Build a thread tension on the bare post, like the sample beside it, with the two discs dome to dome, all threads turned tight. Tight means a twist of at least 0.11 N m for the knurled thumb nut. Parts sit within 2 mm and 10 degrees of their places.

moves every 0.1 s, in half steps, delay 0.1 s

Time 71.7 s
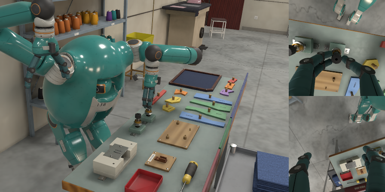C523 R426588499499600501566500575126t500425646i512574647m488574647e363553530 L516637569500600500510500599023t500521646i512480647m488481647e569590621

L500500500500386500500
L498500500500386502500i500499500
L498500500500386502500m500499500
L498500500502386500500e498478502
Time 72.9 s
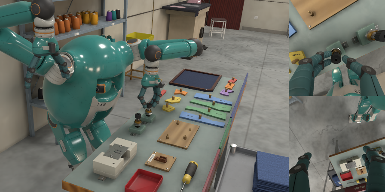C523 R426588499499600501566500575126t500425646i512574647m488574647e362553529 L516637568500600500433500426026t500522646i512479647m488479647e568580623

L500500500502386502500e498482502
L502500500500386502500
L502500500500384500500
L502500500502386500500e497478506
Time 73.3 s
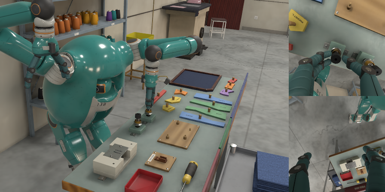C523 R426588499499600501566500575126t500425646i512574647m488574647e362553529 L517636568500600500510500401026t500522646i512479647m488479647e567577624

L502500500502386500500
L502500500500386500500
L500500500500388500500
L500500500500394502500e495480505
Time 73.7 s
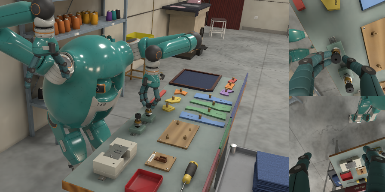C523 R426588499499600501566500575126t500425646i512574647m488574647e362553529 L517637568500600500581500441026t500522646i512479647m488479647e566573624

L502500502500404502500t500495500i500504500m500504500
L500500502500420500500t500494500i500505500m500505500
L500498500500438500500t500494500i500505500m500505500
L500500500500462500500t500499500i500502500m500505500
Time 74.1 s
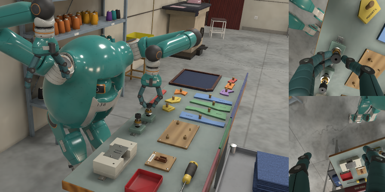C523 R426588499499600501566500575126t500425646i512574647m488574647e363553529 L517637569500600500600500503019t500518646i512482647m488482647e565569625

L500500500500482500500t500497499m500501500
L500500500500494500500t500492497i500505498m500504498
Lt500487495i500509497m500508497
hold
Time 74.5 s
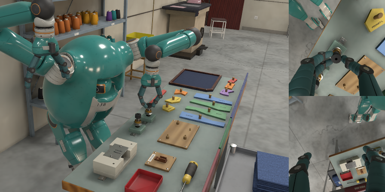C523 R426588499499600501566500575126t500425646i512574647m488574647e363553529 L517637569500600500599500516017t500517646i512483647m488483647e565569625

hold
L500500500500542500500
L500500498500586500500e503512496
L498500498500604500500t500489496
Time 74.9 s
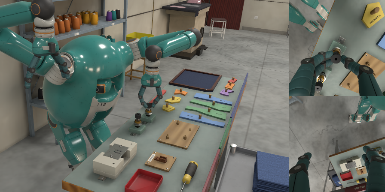C523 R426588499499600501566500575126t500425646i512574647m488574647e363553530 L517637569500600500599500486016t500517646i512483647m488484647e566570625

L498500500500606500500
L500500500500606498500t500488495i500510497m500508497
L498500500498606498500t500489496i500508497m500507497
L498500500498606500500e502510498
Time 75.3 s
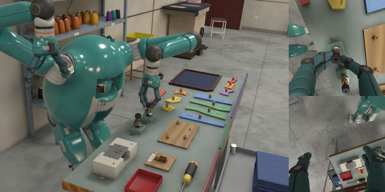C523 R426588498499600501566500575126t500425646i512574647m488574647e362553529 L517637568500600500561500420016t500517646i512483647m488484646e567575624

L500500500500606500500
L500500500500606498500m500507498
L500500500498606498500t500488495i500509497m500508497
L500500500498606500500t500487495i500511497m500510497
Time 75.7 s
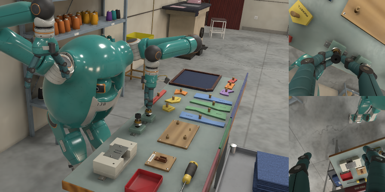C523 R426588499499600501566500575126t500425646i512574647m488574647e362553529 L516637568500600500487500401016t500516646i512483647m488484646e567578623

L500500500500606500500t500488495i500510496m500509497
L500500500500606500500t500487495
L500500500498606498500t500485494i500511496m500510497e502512498
L500500500498606500500
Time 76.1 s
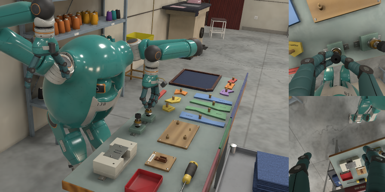C523 R426588499499600501566500575126t500425646i512574647m488574647e362553529 L516637569500600500421500438016t500516646i512483646m488484646e568582622

L502500500500606500500
L502500500500606500500
L502500500498606500500e502510500
L502500500498604500500
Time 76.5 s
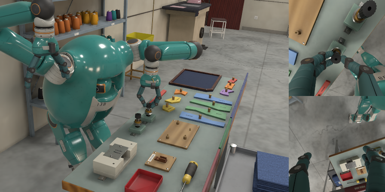C523 R426588499499600501566500575126t500425646i512574647m488574647e363553529 L516637569499600500401499512016t500516646i512483646m488484646e568585622

L502500498498606500500
L502500498498606500500
L502500498498604500500
L500500498498604498500e500508498
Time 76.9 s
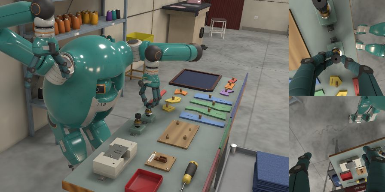C523 R426588499499600501566500575126t500425646i512574647m488574647e363553530 L516637569500600500437500578016t500517646i512483646m488484646e569589622

L500500498500606498500
L500500498500606500500
L500500498500608500500
L500500498498606500500e500512498
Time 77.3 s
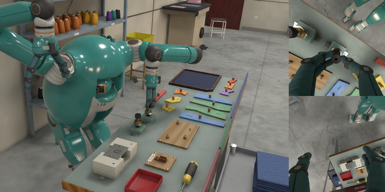C523 R426588499499600501566500575126t500425646i512574647m488574647e363553529 L517637569500600500510500599016t500516646i512483646m488484646e569591621

L500500498498598500500t500489495i500508497m500508497
L500500498500558500500t500496499i500503499m500503499
L498500500500514500500t500501500i500499500m500499500
L498500500500476500500t500502500i500498500m500498500
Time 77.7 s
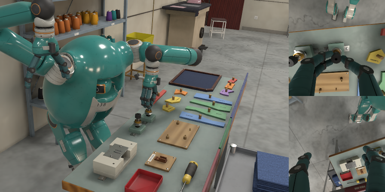C523 R426588499499600501566500575126t500425646i512574647m488574647e363553530 L517637569500600500552500586018t500518646i512483646m488484647e569593621

L498500500500450500500t500503500i500497500m500496500
L498500500502422502500t500503500i500496500m500496500e501488504
L498500500502398502500m500497500
L500500500500388500500t500502500i500499500
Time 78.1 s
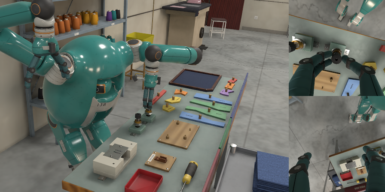C523 R426588499499600501566500575126t500425646i512574647m488574647e363553530 L517637569499600500500500600025t500521646i512479647m488480647e569590621

L500500500500388500500t500501499
L498498500500386500500e499478504
L498500500502386500500
L498500500502386502500
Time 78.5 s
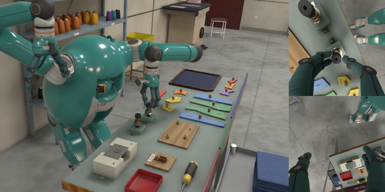C523 R426588499499600501566500575126t500425646i512574647m488574647e362553529 L516637569500600500426500568026t500522645i512479646m488479647e568587622

L500500498500386502500
L500500498500386500500
L500500498500384500500e498482502
L500500498502386500500
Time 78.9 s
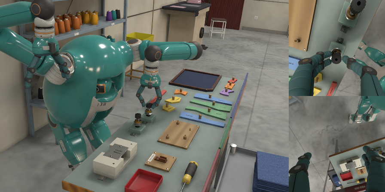C523 R426588499499600501566500575126t500425646i512574647m488574647e363553529 L516637569500600500401500490026t500522645i512479646m488479647e568584622

L500498498500386500500
L500500500500386502500e495478503
L500500500500386502500
L502500498502386500500
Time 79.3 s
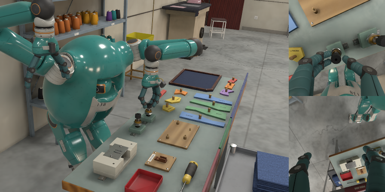C523 R426588499499600501566500575126t500425646i512574647m488574647e362553530 L516637568500600500441500419026t500522645i512479646m488479647e568580623

L502500498502386500500
L502500500500388500500
L502500500500388500500e497480506
L502500500500388502500
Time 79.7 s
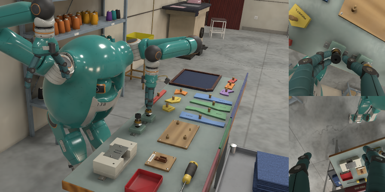C523 R426588499499600501566500575126t500425646i512574647m488574647e362553529 L517637568500600500520500402026t500522645i512479646m488479647e567577623

L500500500500386502500
L500500502502384500500e497478506
L502498500502388500500
L502500500500394500500
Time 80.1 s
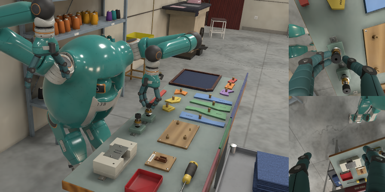C523 R426588499499600501566500575126t500425646i512574647m488574647e362553529 L517637568500600500586500449026t500522645i512479646m488479647e566572624

L500502502500404502500t500496500i500504500m500504500
L500500502500420502500i500505500m500505500
L500500500500438500500t500496500m500505500e495484503
L500500500500460500500t500496500i500505500m500505500
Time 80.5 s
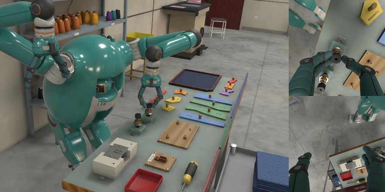C523 R426588499499600501566500575126t500425646i512574647m488574647e363553529 L517637569500600500600500507020t500519645i512482647m488482647e565570625

L500498500500482500500t500499500i500501500m500501500
L502500500500494500500t500494498i500504498m500504498
Lt500489496i500508497m500508497
L500500500t500486495i500511496m500511496
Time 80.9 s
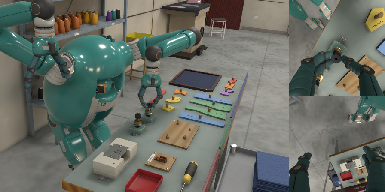C523 R426588499499600501566500575126t500425646i512574647m488574647e363553530 L517637569500600500599500516017t500517645i512483646m488484646e565569625

Lt500492497i500508498m500507498
L500498500500508500500
L500500500500546500500
L500500498500588500500
L500500498500608498500
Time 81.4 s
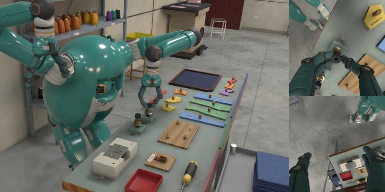C523 R426588499499600501566500575126t500425646i512574647m488574647e363553529 L517637569500600500600500493016t500517645i512483647m488484647e566571625

L500500498500614498500e503514494
L500500500500614500500t500491496i500509496m500507497
L500500500498612500500t500489496i500510496m500508497
L500500500498612500500t500488495i500511496m500510496
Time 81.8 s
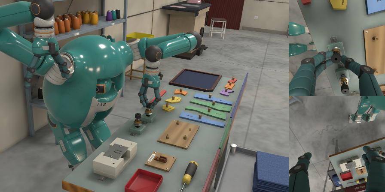C523 R426588499499600501566500575126t500425646i512574647m488574647e363553529 L517637568499600500562501421016t500517645i512484647m488484646e567575624

L500500500498614498500
L500500500498614498500e501512494
L500498500500616498500m500509497
L500498500500614500500
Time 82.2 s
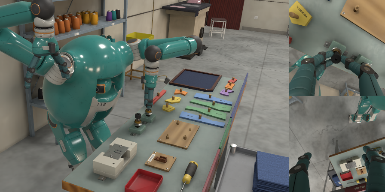C523 R426588499499600501566500575126t500425646i512574647m488574647e362553530 L516637568500600500483500401016t500517645i512484646m488485646e567579623

L500500500498614500500
L500500500498614500500
L500500500498614498500e502512498
L500498500498614500500
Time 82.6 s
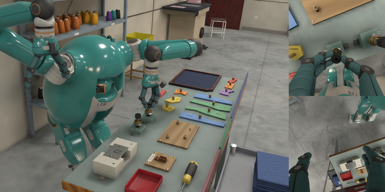C523 R426588499499600501566500575126t500425646i512574647m488574647e363553529 L516637569500600500415500447016t500517645i512484646m488485646e568583622

L500498500500614500500
L500500498500614500500
L500500498498614500500e500510498
L500500500498614500500
